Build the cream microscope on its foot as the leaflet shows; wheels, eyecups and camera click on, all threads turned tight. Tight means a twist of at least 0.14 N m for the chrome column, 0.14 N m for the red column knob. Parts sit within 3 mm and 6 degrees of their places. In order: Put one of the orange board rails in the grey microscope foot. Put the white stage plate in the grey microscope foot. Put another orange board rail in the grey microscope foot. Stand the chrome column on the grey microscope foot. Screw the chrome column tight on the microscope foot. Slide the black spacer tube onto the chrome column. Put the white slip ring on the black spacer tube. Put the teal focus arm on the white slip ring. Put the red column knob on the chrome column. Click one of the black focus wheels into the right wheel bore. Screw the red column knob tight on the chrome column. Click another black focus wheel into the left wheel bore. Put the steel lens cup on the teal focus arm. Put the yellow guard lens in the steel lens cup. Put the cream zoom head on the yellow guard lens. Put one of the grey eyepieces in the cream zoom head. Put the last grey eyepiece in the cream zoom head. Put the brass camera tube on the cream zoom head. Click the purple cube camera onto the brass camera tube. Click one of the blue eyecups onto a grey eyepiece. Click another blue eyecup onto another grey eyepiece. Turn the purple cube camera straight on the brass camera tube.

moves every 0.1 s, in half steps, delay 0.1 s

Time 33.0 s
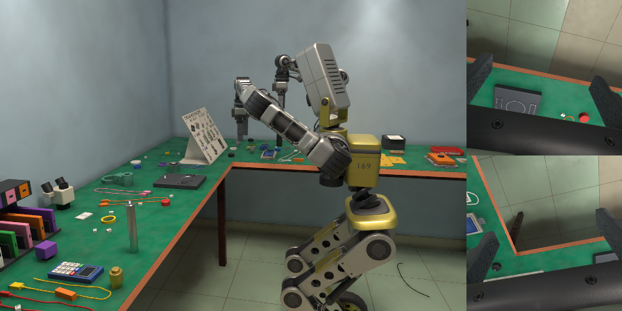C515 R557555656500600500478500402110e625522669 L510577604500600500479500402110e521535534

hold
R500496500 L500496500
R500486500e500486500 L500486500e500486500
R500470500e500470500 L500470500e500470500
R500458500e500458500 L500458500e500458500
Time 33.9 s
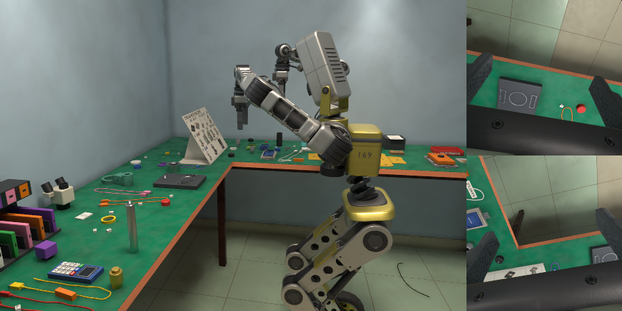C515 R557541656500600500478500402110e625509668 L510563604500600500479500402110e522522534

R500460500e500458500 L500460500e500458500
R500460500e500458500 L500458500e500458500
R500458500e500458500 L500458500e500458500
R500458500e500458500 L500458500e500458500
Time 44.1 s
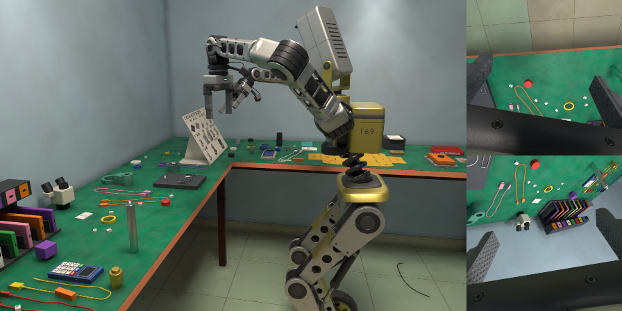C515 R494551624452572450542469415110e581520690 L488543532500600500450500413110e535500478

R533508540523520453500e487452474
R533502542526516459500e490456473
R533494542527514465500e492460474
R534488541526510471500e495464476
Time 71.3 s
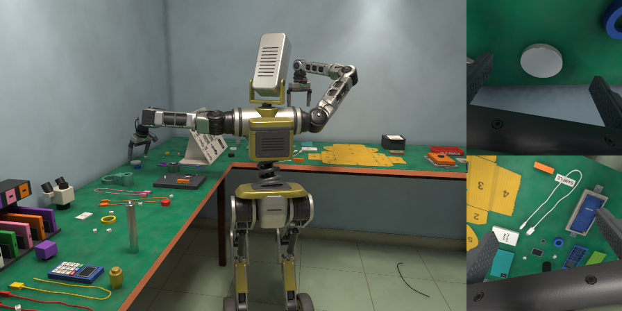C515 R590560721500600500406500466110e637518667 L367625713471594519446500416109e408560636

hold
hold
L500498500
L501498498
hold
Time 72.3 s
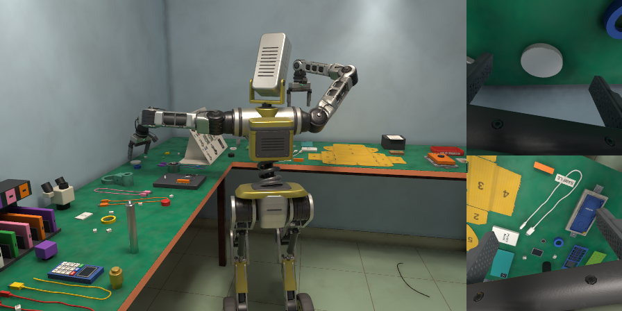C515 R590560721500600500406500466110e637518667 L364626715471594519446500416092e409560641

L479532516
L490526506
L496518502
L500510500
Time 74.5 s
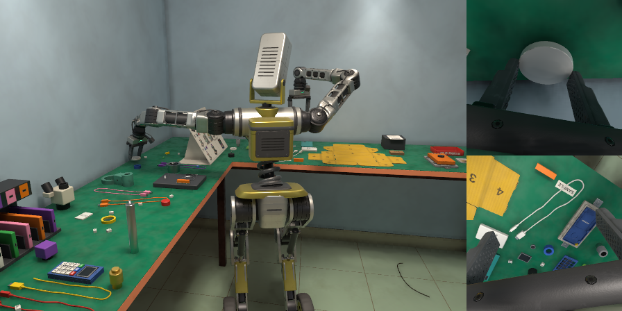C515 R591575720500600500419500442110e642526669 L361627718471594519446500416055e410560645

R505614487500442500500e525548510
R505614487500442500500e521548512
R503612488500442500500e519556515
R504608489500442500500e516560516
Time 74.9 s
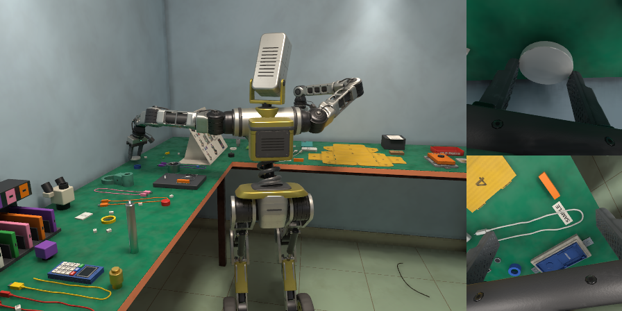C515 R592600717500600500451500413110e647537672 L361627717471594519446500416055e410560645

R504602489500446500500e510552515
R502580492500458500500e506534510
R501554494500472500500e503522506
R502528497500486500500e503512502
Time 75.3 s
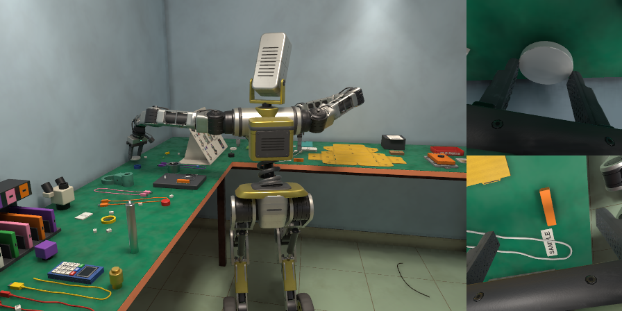C515 R592619715500600500484500401110e648545674 L361627718471594519446500416055e410560645

Re503502499
hold
hold
R497522498500510500460e499514506
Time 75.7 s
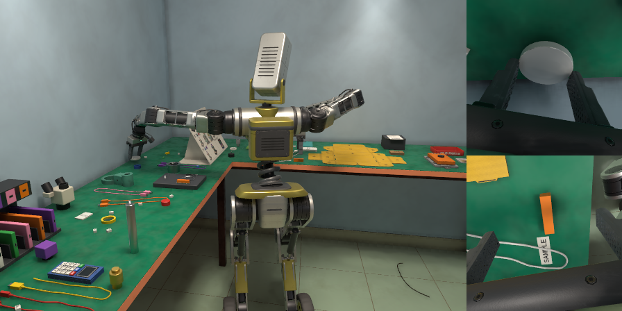C515 R593622715500600500488500401110e648545674 L361627717471594519446500416055e410560645

R493544496502520501460e502530508
R493550496499516502460
R497540498499508502460
R498530499500502500500
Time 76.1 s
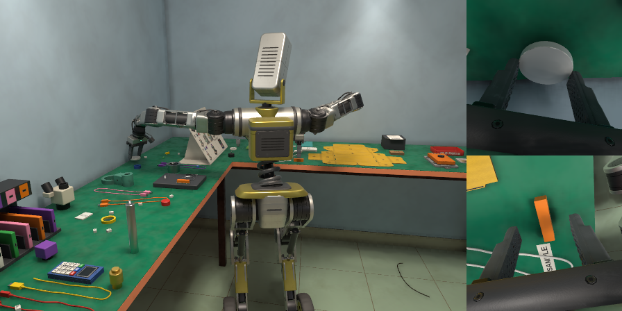C515 R592630714500600500479500402038e648551677 L361627718471594519446500416055e410560645

R500522500
hold
hold
hold
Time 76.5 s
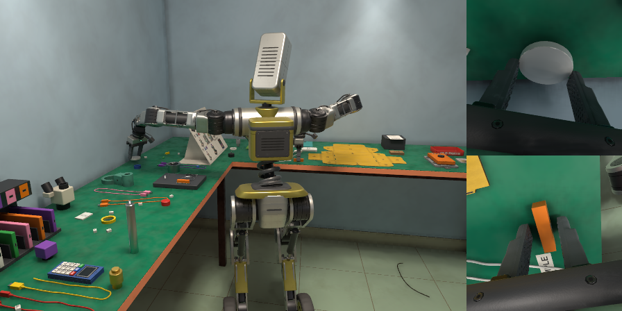C515 R592634714500600500478500402030e647552677 L361627718471594519446500416055e410560645

R501500498500500500470
hold
R500500500
hold
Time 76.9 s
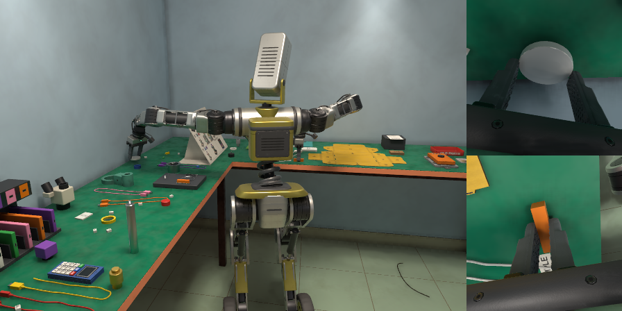C515 R592634714500600500478500402013e648552677 L361627717471594519446500416055e410560645

hold
hold
R500466500 L517472498
R500432500 L534442497
R500406500 L551414495
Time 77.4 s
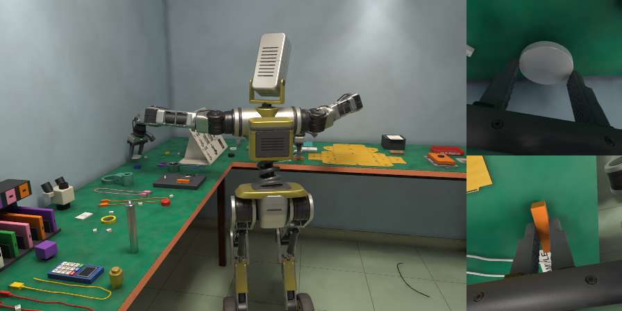C515 R591627714500600500478500402013e648550675 L364621717471594519446500416055e409559641

R500402500e508464479 L560402493
R500416500e502466485 L564396493
R501438498 L564394493
R500468500 L566394494
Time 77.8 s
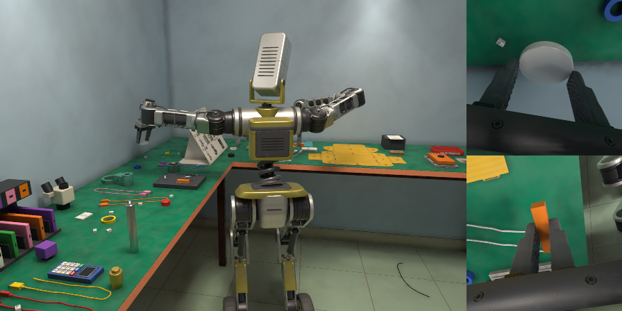C515 R591609714500600500478500402013e649543672 L377599716471594519446501416055e408556635

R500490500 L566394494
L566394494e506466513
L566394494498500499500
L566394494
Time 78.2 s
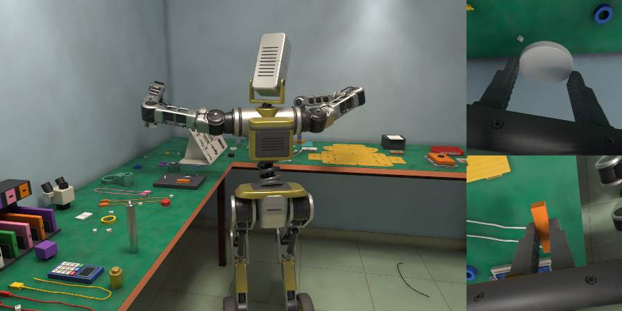C515 R591608714500600500478500402013e649543672 L391576714471594519446500416055e409550636

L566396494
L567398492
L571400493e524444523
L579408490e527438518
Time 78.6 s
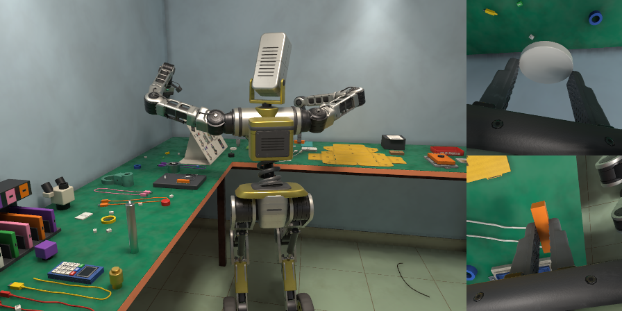C515 R591608714500600500478500402013e649543672 L406554713471594519446500416046e413540642

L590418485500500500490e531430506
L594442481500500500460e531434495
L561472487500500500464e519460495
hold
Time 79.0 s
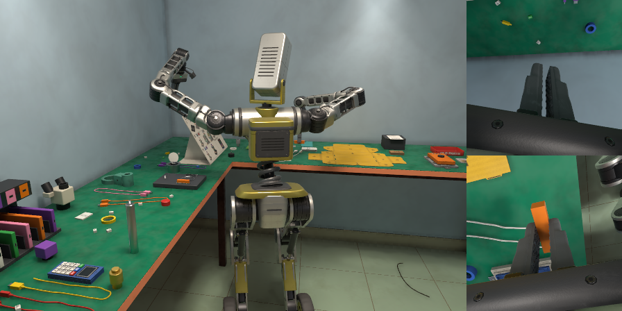C515 R592608714500600500478500402013e649543672 L423541710470594519446500416000e418528642

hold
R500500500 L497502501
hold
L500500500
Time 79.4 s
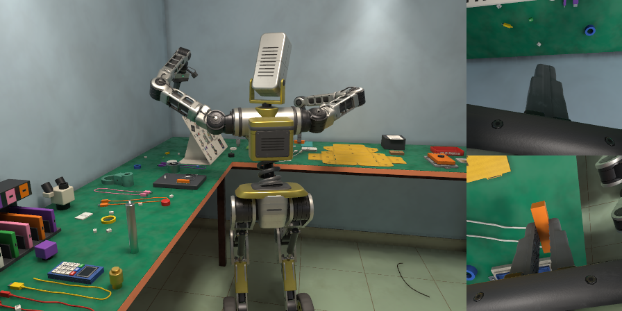C515 R592608714500600500478500402013e649543672 L423541710471594519446500416000e418528642

L500500500500500500540
L500500500500500500540
L500500500500500500540
L500500500500500500540
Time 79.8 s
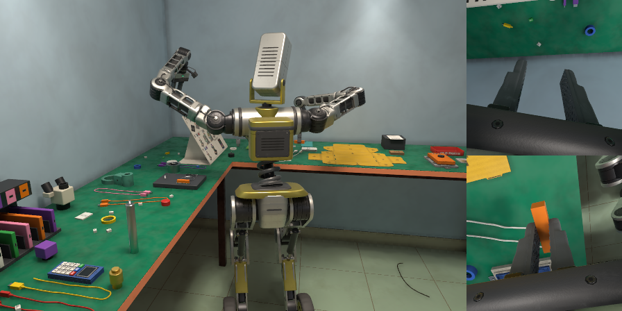C515 R592607714500600500478500402013e649543672 L423541710471594519446500416049e418528642

L500500500500500500540
L500500500500500500531
hold
hold
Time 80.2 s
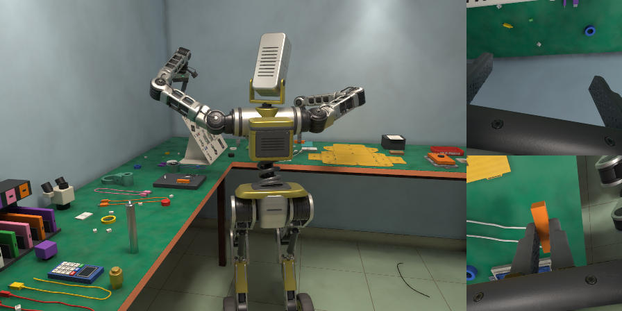C515 R592607714500600500478500402013e649543672 L423541710471594519446500416109e418528642

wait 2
L534502513498500496500
L570502527495500493500
L597500535493502492500
L609502531493502489500e547462546
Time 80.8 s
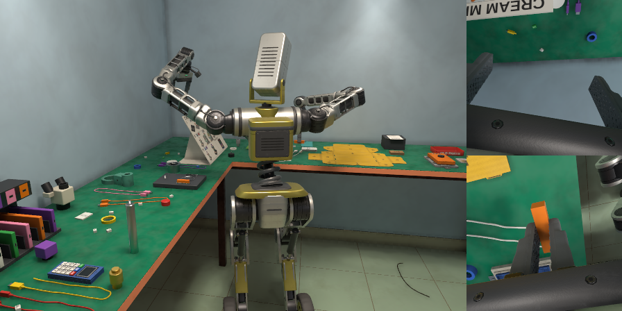C515 R592608714500600500478500402013e649543672 L433542713474595516446500416109e423524648

L615504509491502488500e547458527
L613506480490502485500e533466510
L598508443490504485500e508484491
L578512413491504483500e485500473
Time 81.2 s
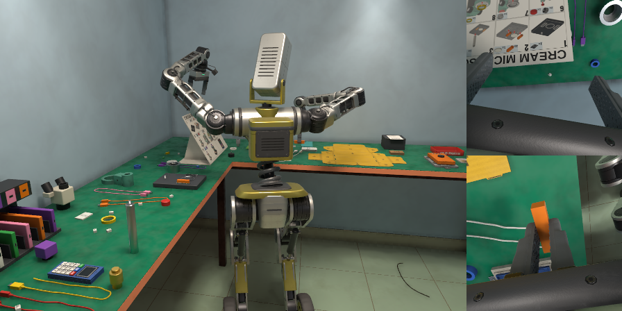C515 R592607714500600500478500402013e649543672 L457543713483598510445499417109e430517651

L560512396490502485500e473508459
L549512387490502485500
L543512386492502486500
L538512390493502489500
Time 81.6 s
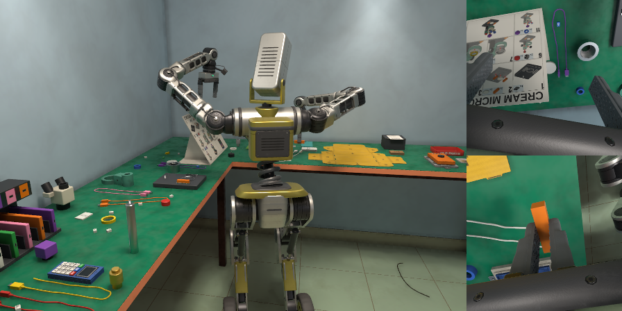C515 R592607714500600500478500402013e649543672 L470545691494600504443500418109e424519643

L530510411493502492500
L522506439495502493500
L510504467496500495500
hold
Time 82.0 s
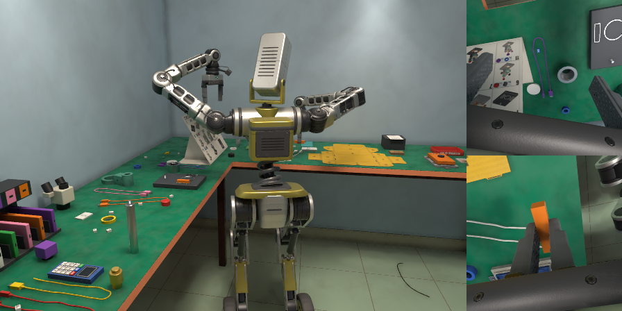C515 R592608714500600500478500402013e649543672 L476547675499600501442500418109e421521638

hold
hold
hold
L480500530500496496500
L458500561501490491500
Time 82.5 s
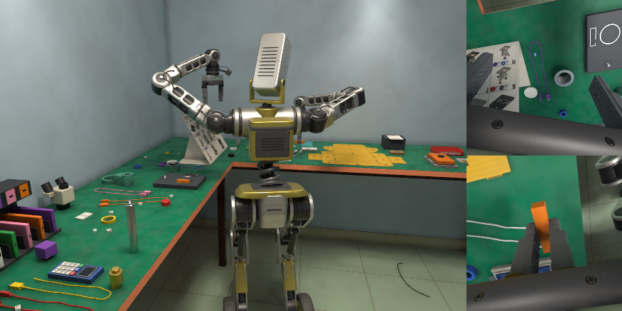C515 R592607714500600500478500402013e649543672 L476547674500600500443500418109e421522639

L440500583501486487500
L434500591501484487500
L428500592501482487500
L422500591501482487500e500510516
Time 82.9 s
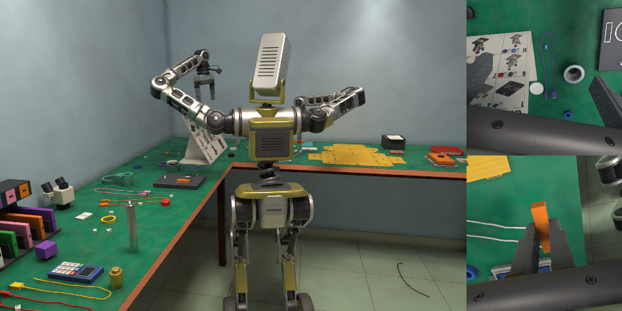C515 R592607714500600500478500402013e649543672 L463547692510600500452505412109e419528643

L414500584501482487500
L409500577501482487500
L405508568501482487500
L404520558499482486500
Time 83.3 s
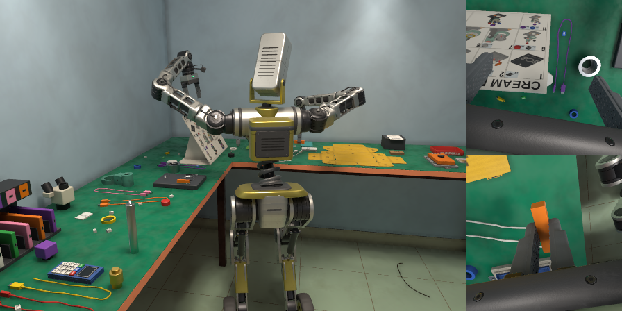C515 R592607714500600500478500402013e649543672 L444547710521598502465509407109e419530648

L412548544499480486500
L425576530497480485500
L440596516497480482500e475544488
L453606505496480484500
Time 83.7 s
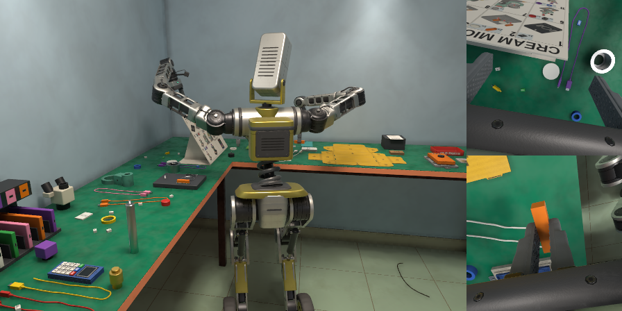C515 R592607714500600500478500402013e649543672 L427560718532595503480510403109e416537650

L465610496497482485500
L471614495496484486500
L473614494495484485500
L474614492495484485500
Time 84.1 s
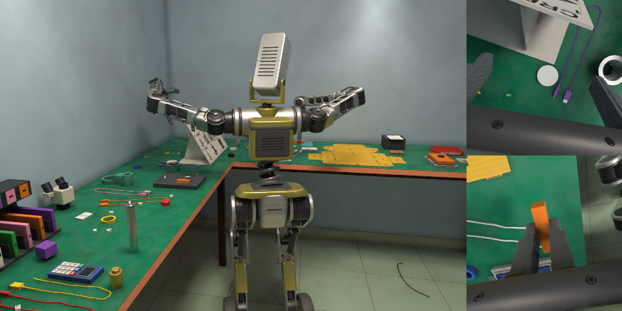C515 R591607714500600500478500402013e649543672 L419584717542591505494508401109e411549645

L473614491495484485500
L473612491495484485500
L472610493495486485500
L473604494494486487500
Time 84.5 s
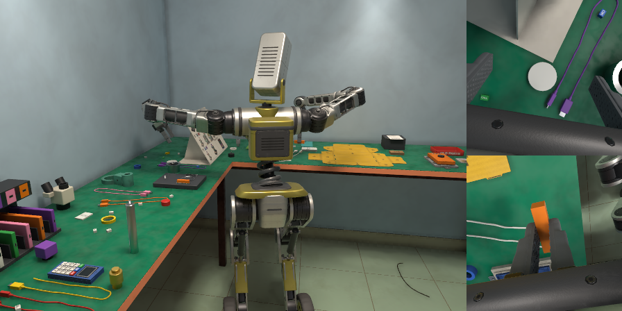C515 R592607714500600500478500402013e649543672 L414608715552585507506504400109e410557644

L481580496494490490500
L489552496497494494500
L494524499
hold
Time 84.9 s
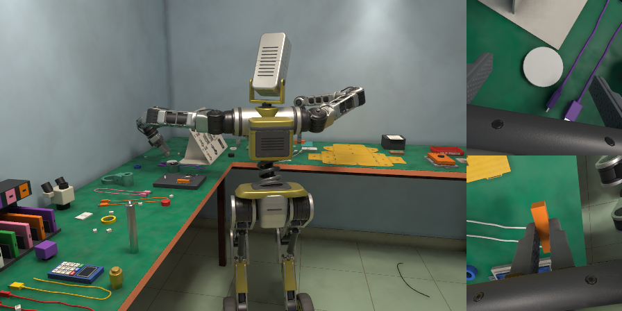C515 R592607714500600500478500402013e649543672 L410624714557582507513500401109e411562648

hold
hold
hold
L502496489511514504464
L503494479524532507500
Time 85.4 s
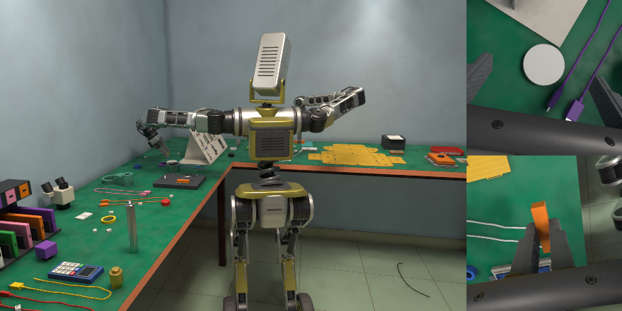C515 R592608714500600500478500402013e649543672 L410624714557582507512501401104e410561647

L503490471532546509500
L503488467535552511500
L504488465537556512500
L504488465539558513500
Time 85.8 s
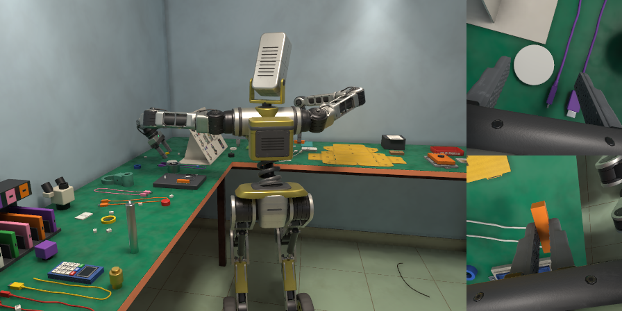C515 R592608714500600500478500402013e649543672 L410622708553584509477524406073e407562636

L504488470536558514500
L504488472536556514500
L505490480534558513500
L505492484534558513500
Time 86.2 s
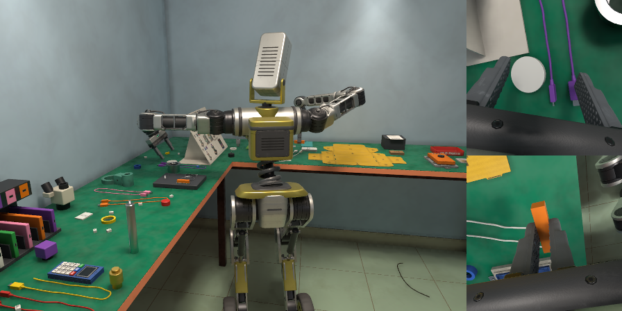C515 R592608714500600500478500402013e649543672 L411619701548587511438542434073e406563627

L505494491533560515500
L504494498533560515500
L504494505530560515500
L506496510530560515500
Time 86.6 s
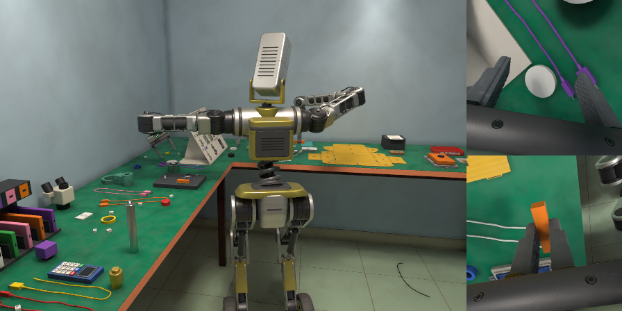C515 R592607714500600500478500402013e649543672 L412618700543589512413545479073e406564624

L508498518529560514500
L507500525528560516500
L505500531528562516500
L504500533528562516500
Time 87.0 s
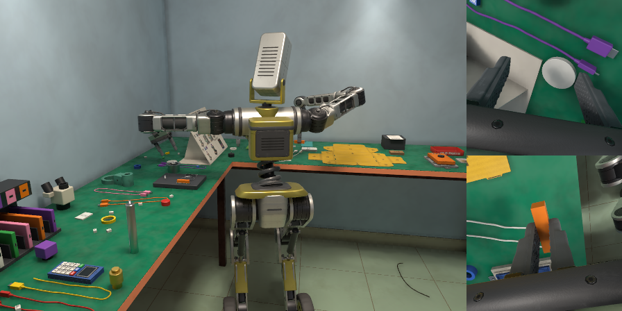C515 R592607714500600500478500402013e649543672 L414617704538591513410534528073e406563627

L504504533528562516500
L504508530527562518500
L504518533525560517500
Re501500498 L504530533522556515500e504492530
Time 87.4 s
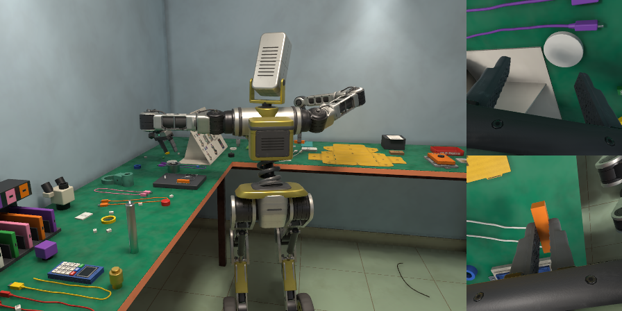C515 R592607714500600500478500402013e649543672 L414618711533593515431513571073e407562633

L503552523516542512500
L501562510511528509500
L500558500504514505500
L498538499
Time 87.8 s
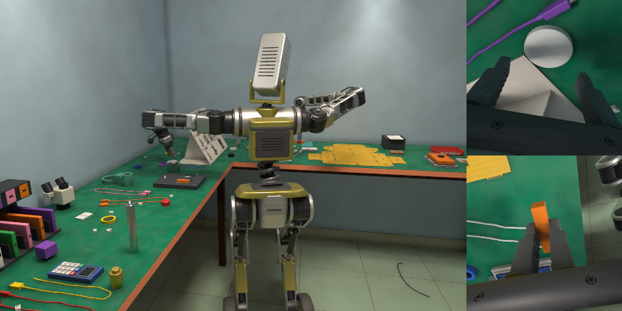C515 R592607714500600500478500402013e649543672 L415630715530594515453501588073e408563637

L499518497
L500504500500500500460
L500500500500500500460
L500500500500500500460
